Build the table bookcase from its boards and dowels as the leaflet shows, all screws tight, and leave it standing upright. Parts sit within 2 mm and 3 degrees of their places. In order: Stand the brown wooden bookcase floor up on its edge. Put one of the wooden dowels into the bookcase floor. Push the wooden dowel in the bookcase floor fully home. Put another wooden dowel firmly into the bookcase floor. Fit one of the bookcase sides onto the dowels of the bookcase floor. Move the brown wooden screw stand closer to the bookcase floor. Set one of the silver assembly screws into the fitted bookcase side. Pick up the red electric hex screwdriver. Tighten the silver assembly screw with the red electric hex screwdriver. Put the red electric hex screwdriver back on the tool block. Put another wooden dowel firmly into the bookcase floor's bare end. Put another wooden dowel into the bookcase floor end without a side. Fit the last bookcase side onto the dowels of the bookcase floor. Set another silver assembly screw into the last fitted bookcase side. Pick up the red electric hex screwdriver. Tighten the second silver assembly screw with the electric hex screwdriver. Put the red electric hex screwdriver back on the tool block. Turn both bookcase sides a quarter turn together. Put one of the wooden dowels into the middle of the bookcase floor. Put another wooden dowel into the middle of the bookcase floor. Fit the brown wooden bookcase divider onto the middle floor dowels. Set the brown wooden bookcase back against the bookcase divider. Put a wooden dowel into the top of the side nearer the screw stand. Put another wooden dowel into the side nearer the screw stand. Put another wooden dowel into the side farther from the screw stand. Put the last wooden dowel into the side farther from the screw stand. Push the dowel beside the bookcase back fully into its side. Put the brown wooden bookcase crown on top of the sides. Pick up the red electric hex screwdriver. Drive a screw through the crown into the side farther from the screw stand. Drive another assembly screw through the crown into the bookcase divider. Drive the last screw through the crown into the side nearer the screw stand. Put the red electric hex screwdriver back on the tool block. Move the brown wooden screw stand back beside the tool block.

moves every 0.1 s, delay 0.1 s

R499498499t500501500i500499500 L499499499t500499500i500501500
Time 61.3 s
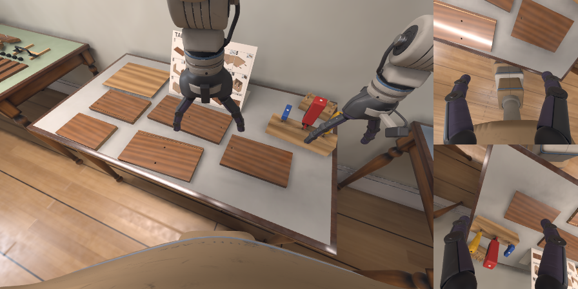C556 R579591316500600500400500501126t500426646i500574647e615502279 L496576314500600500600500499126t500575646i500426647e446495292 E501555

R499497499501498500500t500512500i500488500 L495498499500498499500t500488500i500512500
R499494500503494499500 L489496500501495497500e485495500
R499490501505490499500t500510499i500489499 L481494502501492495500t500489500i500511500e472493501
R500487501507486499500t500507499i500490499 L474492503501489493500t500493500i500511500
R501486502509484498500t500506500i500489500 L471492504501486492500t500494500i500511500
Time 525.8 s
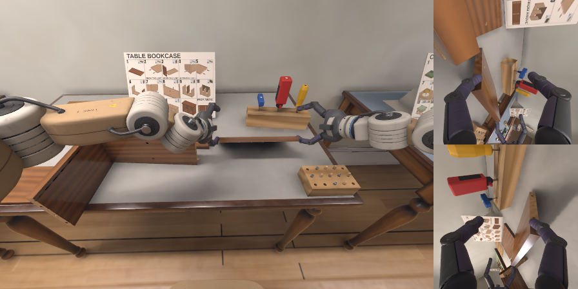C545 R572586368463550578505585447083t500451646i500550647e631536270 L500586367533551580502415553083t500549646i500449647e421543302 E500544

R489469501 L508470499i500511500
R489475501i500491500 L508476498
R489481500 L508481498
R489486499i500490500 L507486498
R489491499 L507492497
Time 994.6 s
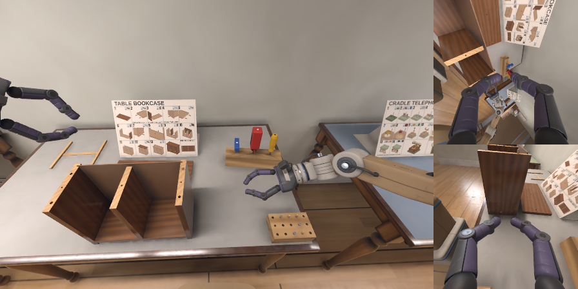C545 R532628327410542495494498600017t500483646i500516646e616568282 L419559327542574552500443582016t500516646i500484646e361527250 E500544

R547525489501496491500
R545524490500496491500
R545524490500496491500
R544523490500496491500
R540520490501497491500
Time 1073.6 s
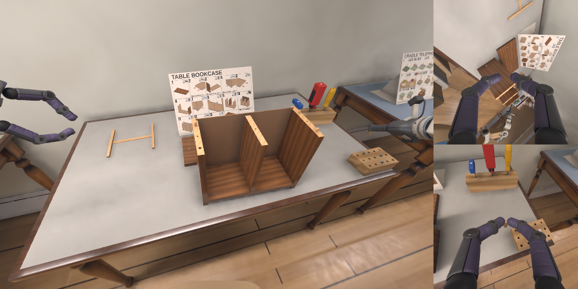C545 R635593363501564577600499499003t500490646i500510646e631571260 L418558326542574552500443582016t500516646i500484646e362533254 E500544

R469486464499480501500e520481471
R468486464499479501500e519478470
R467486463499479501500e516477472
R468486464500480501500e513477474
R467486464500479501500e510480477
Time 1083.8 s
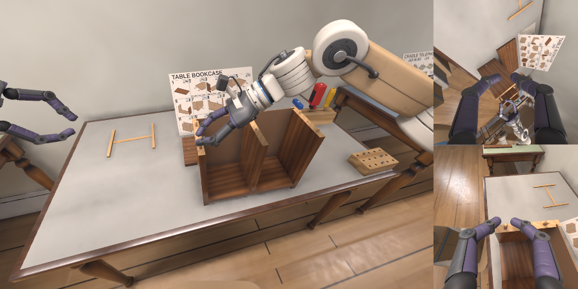C545 R491569328423563495493499600016t500483646i500516647e589537302 L418559326542574552500443582016t500516646i500484646e362533254 E500544

R502482499
R502480498
R501482498
R501489499
hold
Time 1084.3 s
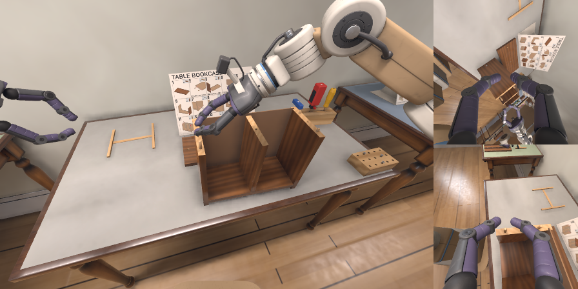C545 R491561328423563495493499600016t500483646i500516647e588532302 L418558326542574552500443582016t500516646i500484646e362533254 E500544

hold
hold
R501498498501500500500
R503498499503499500500
R507498501506497499500
R512499503510495498500
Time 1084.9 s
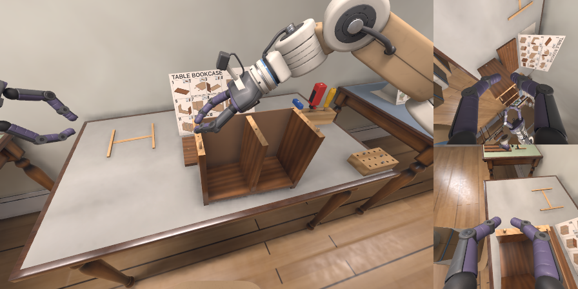C545 R491560329423564496492496600016t500483646i500516647e589532301 L418559326542574552500443582016t500516646i500484646e362533254 E500544

R517498505514493498500
R520498506518491497500
R524497508522488495500
R529496509525486493500
R533496509527484492500
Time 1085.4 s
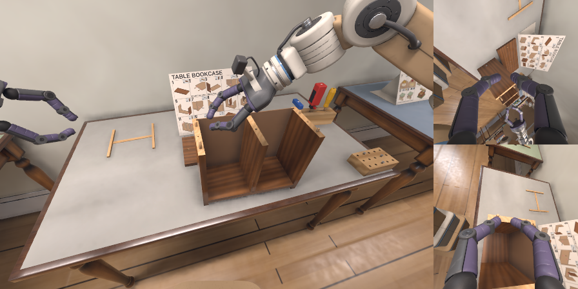C545 R501560333427568505474466591016t500483646i500516647e596527298 L418558326542574552500443582016t500516646i500484646e362533254 E500544

R537495509529482491500
R540494508531479489500e522482485
R543494507532478487500
R545494506532476485500
R546494505532475484500
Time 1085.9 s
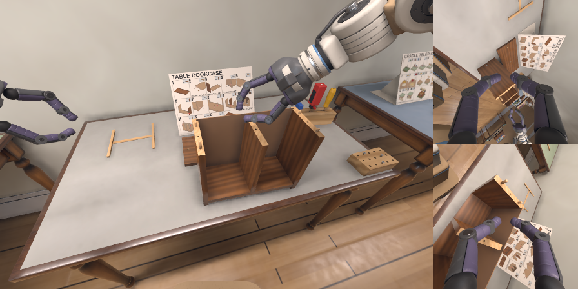C545 R522558339436574521439435545016t500484646i500516647e609520290 L418559326542574552500443582016t500516646i500484646e362534254 E500544

R548493503532473482500e524487477
R549493500532472481500e524487474
R548493497530472480500e524491474
R546495495528472480500e521494475
R544496493527471479500e521497474
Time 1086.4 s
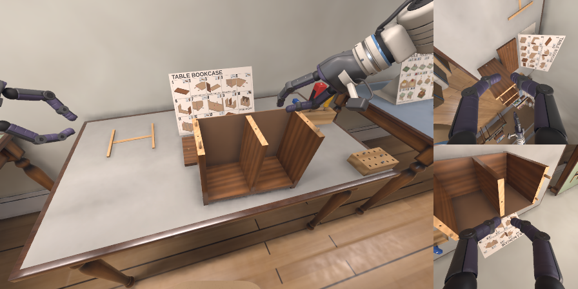C545 R548555340448577536415456472016t500484646i500516647e623515276 L418558326542574552500443582016t500516646i500484646e362534254 E500544

R541498491525472479500e519499474
R538498489524472479500e518501474
R535499488522473480500e517504475
R531501488520474481500e515505477
R527502487518475481500e513506479
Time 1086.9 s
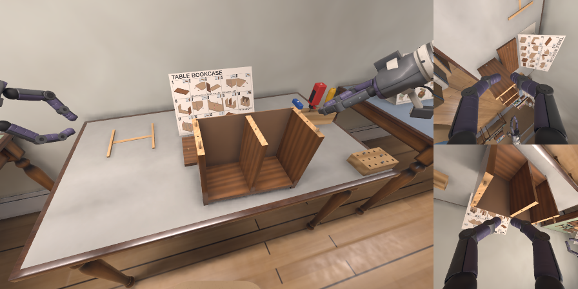C545 R568554336455577546437509423016t500484646i500516647e633516261 L418558326542574552500443582016t500516646i500484646e362533254 E500544

R523503487517477483500e510507481
R519503488515479485500e510509482
R516503489513481486500e508508485
R513503490511483488500e506507488
R509503491510485490500e505507489
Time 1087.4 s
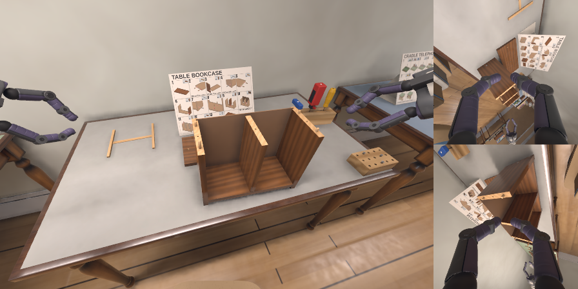C545 R579557330458575551478546414016t500484646i500516647e638521251 L418558326542574552500443582016t500516646i500484646e362533254 E500544

R507502492508488492500
R505502493506491494500
R504500495504493496500
R502500497502496497500
hold
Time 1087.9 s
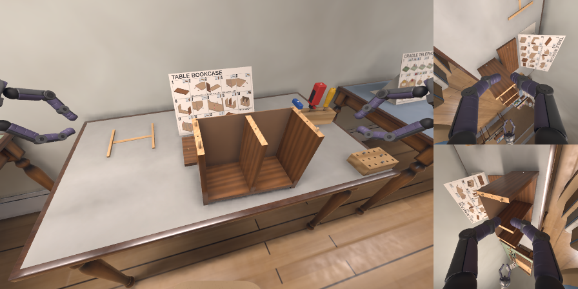C545 R582558327457574552500557418016t500484646i500516647e640524248 L418558326542574552500443582016t500516646i500484646e362533255 E500544

hold
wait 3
R499498499
hold
hold
hold
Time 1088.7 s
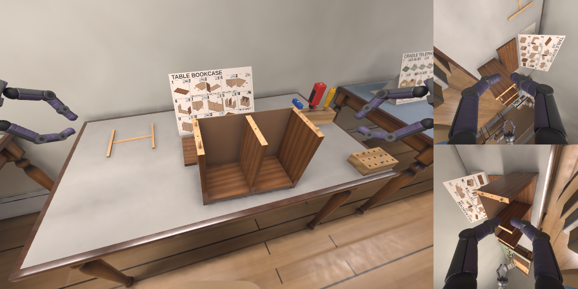C545 R582558327458574551501557418016t500484646i500516647e640524248 L418558326542574552500443582016t500516646i500484646e362533254 E500544

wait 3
B502497502
B509490507
B519480514
R504501501500500501500 B528470520
R505502502 B534463525
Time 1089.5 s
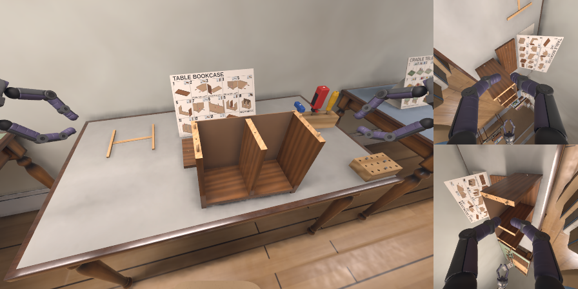C544 R583558328458574552501557418016t500484646i500516647e641524249 L419558327542574552499443582016t500516646i500484646e363533256 E500544

R502500500 B539457529
B542455531
B541456530
B537460527
B530467522
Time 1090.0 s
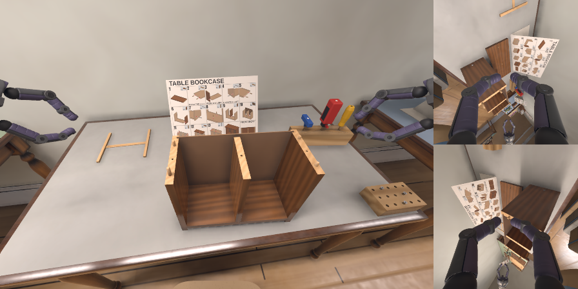C545 R582558327457574551500557418016t500484646i500516647e639524247 L418558326542575552500443582016t500516646i500484646e361533254 E500544

B522476516
B513486510
hold
hold
hold
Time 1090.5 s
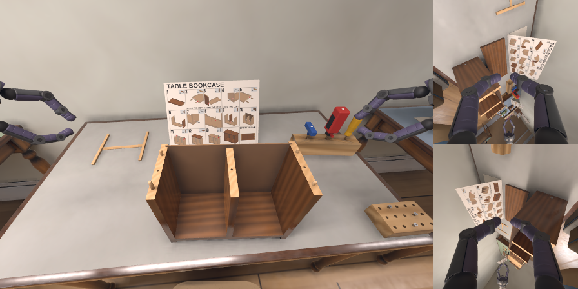C545 R582558327457574552501558418016t500484646i500516647e640524248 L418558325542574552500443582016t500516646i500484646e361534254 E500544

hold
hold
hold
hold
hold
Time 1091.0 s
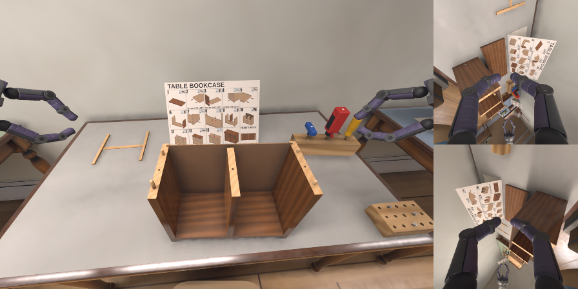C545 R582558327457574552500557418016t500484646i500516647e640524248 L418558326542574552500443582016t500516646i500484646e362533254 E500544

L504499497500503502500t500513500i500487500
L510499494499508504500t500525500i500475500
L516499492499512507500t500525500i500475500
L519499489498515509500t500515500
L521499488498516510500
